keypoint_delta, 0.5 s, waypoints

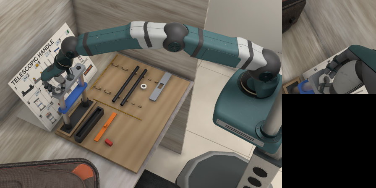R -320 1151 924, 13 99 0, -99 13 5, 20, tips 15 28 124, 21 63 125, 4 64 125. Base. Camera 1456, 0 79 62, 100 -1 0

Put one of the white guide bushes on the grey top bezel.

R521501499451508502479497500t501511497i500493498m500494498 B500500500
